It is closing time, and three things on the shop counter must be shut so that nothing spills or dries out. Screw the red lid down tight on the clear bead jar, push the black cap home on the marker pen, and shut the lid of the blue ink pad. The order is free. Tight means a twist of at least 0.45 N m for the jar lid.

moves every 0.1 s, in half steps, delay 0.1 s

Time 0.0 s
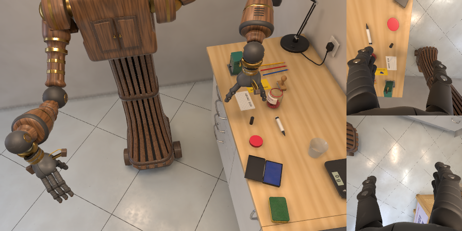C551 R382736368533593486531475408126t500425645i523574647m500574647r477574647e359716455 L560725451500600500401500488126t500576645i523426647m500426647r477426647e568629527

hold
L498500501
L493502498497500503500
L486506494494498508500
L477510488492496515500
L468514485488496521500
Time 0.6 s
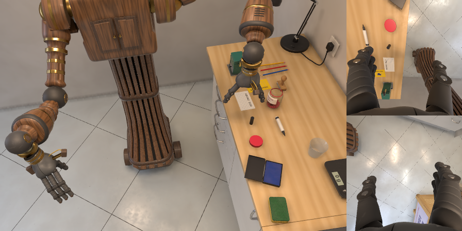C551 R382736368533593486531475408126t500425645i523574647m500574647r477574647e359716455 L557726450496600497401495487126t500576645i523426647m500426647r477426647e569630528

L459514477483494524500
L453514471478492530500
L450510468475490533500
L447506460472486536500
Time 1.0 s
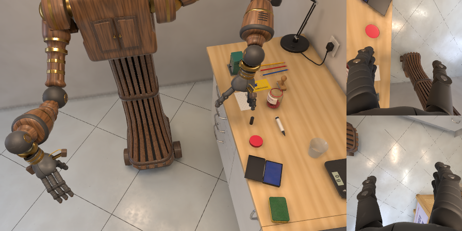C551 R382737368533593486531475408126t500425645i523574647m500574647r477574647e359716455 L547729444476596483405474484126t500576645i523426647m500426647r477426647e571636531

L447500454468482539500
L453494450467480542500
L458486446465476543500
L469480443465470543500e504580532
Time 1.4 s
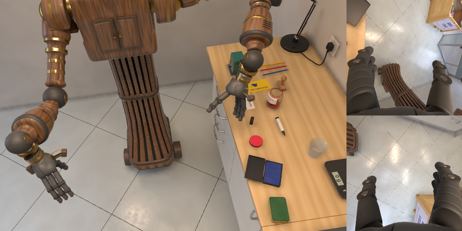C551 R382736368533593486531475408126t500425645i523574647m500574647r477574647e359716455 L536728433454578457420443482126t500576645i523426647m500426647r477426647e573649536

L482476443465464543500e499582530
L498474446467460542500e495582529
L510476451469456541500e490584528
R499500503 L524484457473454540500e484586528
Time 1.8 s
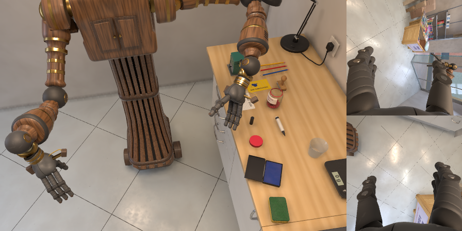C551 R382736368533593486531475408126t500425645i523574647m500574647r477574647e359716455 L533722420450547427449416481126t500576645i523426647m500426647r477426647e573666543

L535492464477452539500
L543502471482448537500
L548514480488448535500
L549524491494450533500
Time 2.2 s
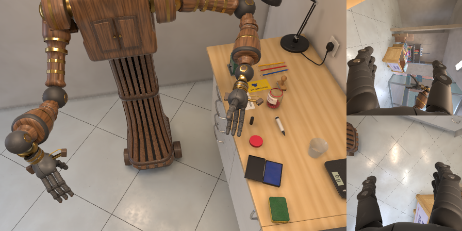C551 R382736368533593486531475408126t500425645i523574647m500574647r477574647e359716455 L542721412472522407483403482126t500576645i523426647m500426647r477426647e569685548

L548536499500454532500
L542546506503456530500
L537552511507460527500
L528554516508464527500
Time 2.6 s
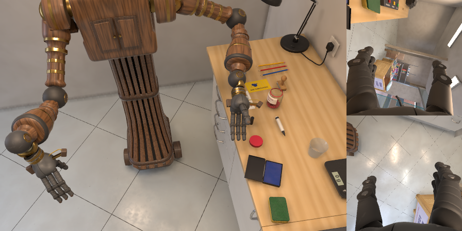C551 R382736368533593486531475408126t500425645i523574647m500574647r477574647e359716455 L553730412501519402513403481126t500576645i523426647m500426647r477426647e561701553

L521554519512468524500
L512552519513472521500
L505548517510478520500
L503542516509482516500
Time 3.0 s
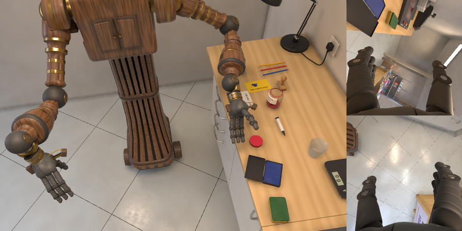C551 R382736368533593486531475408126t500425645i523574647m500574647r477574647e359716455 L557742416519529406535409479126t500576645i523426647m500426647r477426647e554711555

L500534515508486512500
L499524511507492510500
L498516507504496507500
hold
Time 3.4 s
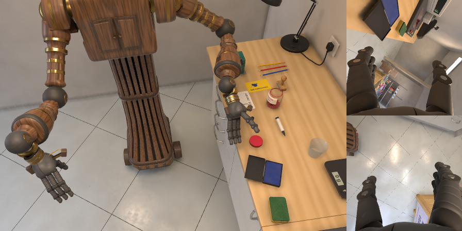C551 R382736368533593486531475408126t500425645i523574647m500574647r477574647e359716455 L557749419524536410545413477126t500576645i523426647m500426647r477426647e550716556

hold
hold
hold
L500502494504496499500t500498500i500502500m500502500r500502500
L499506484508492499500t500490500i500510500m500510500r500510500
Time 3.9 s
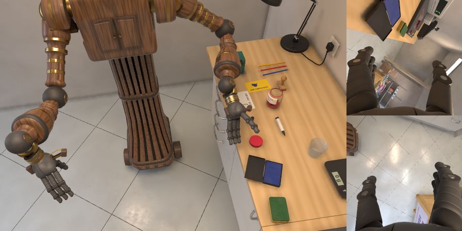C551 R382736368533593486531475408126t500425645i523574647m500574647r477574647e359716455 L557750419525537410545414477126t500576645i523426647m500426647r477426647e549717556

L498512467517488501500t500488500i500512500m500512500r500512500
L496520455523484501500t500489500i500511500m500511500r500511500
L494528441530480501500t500492500i500511500m500511500r500511500
L491534433537474503500t500493500i500511500m500511500r500511500
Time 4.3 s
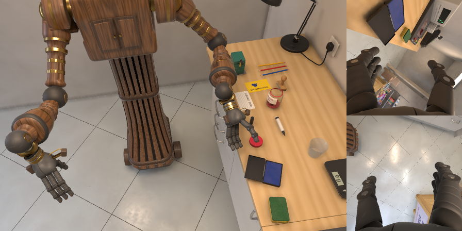C551 R382736368532593485531475408126t500425645i523574647m500574647r477574647e359716455 L557754411534549420548418470106t500563645i523439647m500439647r477439647e540728546

L493540437539474502500t500494500i500511500m500511500r500511500
L494544449538474501500t500494500i500511500m500511500r500511500
L498546467532478500500t500493499i500511500m500511500r500511500
L500542481523482501500t500492499i500504500m500504500r500504500
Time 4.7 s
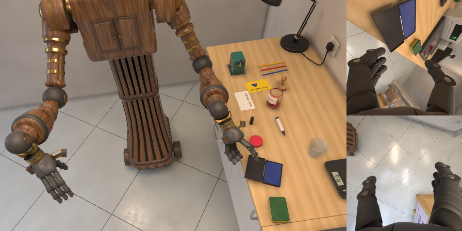C551 R382737368533593486531475408126t500425645i523574647m500574647r477574647e359716455 L556764398546569444556429458086t500557646i523453647m500453647r477453647e519738518

L502534493515488501500t500491500i500504500m500504500r500504500
L501524497506494500500t500490500i500503500m500503500r500503500
L503512501502498499500t500498500
Lt500487499i500509499m500509499r500509499
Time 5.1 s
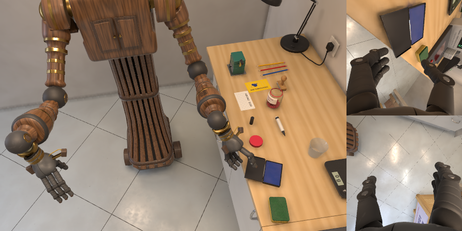C551 R382736368533593486531475408126t500425645i523574647m500574647r477574647e359716455 L556771397549574454560433456072t500547645i523458647m500458647r477458647e513738507

R500498500 Lt500497500i500501500m500501500r500501500
Lt500497500i500499500m500499500r500499500
hold
L501504504
L505510509
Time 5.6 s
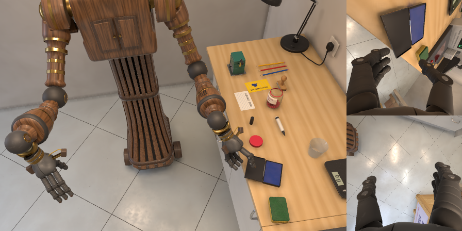C551 R382736368533593486531475408126t500425645i523574647m500574647r477574647e359716455 L556771397549574454560433456065t500543645i523460647m500460647r477460647e513738507

L511518515
L514526519
L514526517
L512524511
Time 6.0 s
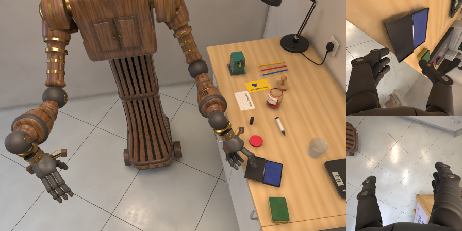C551 R382736368533593486531475408126t500425645i523574647m500574647r477574647e359716455 L558775400549574454560433456065t500543645i523460647m500460647r477460647e514738510

L510520505
L506516500
L504510499
L502506499
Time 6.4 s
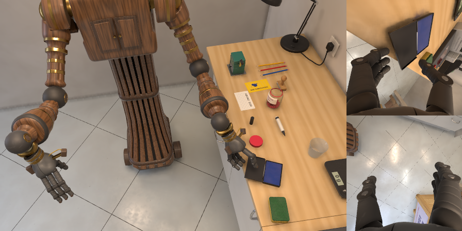C551 R382736368533593486531475408126t500425645i523574647m500574647r477574647e359716455 L561780401549574454560433456065t500543645i523460647m500460647r477460647e515738512

Li500497500
hold
hold
L506502500i500496501
L512502498i500495501
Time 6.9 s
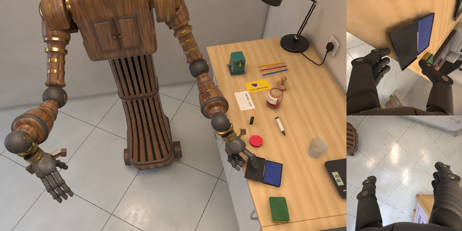C551 R382736368533593486531475408126t500425645i523574647m500574647r477574647e359716455 L561780401549574455560433456065t500543645i523462646m500460647r477460647e515738511

L514500498i500495501
L516500499i500495501
L515500500
Lm500504500
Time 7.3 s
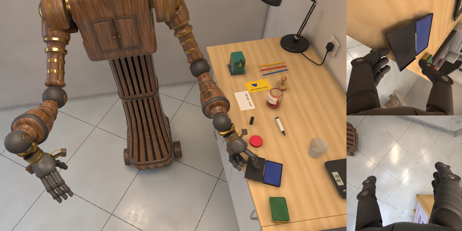C551 R382736368533593486531475408126t500425645i523574647m500574647r477574647e359716455 L562779400549575454560434456069t500543645i523459647m500456646r477460647e517737511

L511500501m500506500
L511494501m500507500
L511490501i500498500m500508500
L511484501i500500499m500510500
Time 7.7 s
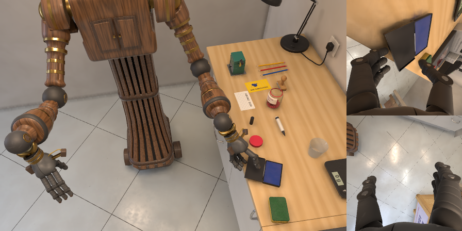C551 R382736368533593486531475408126t500425645i523574647m500574647r477574647e359716455 L563779400548575455561434456072t500543645i523457647m500453647r477460647e517737511

L511480503i500502500m500513500
L505480503i500503500m500503500
L504478499m500498500
L507472496
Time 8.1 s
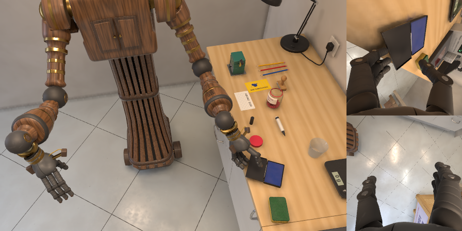C551 R382736368533593486531475408126t500425645i523574647m500574647r477574647e359716455 L565776400549574454560433456062t500543645i523457647m500463647r477460647e519736511

L511470494m500497500
L513472496
L516474497
L518474496
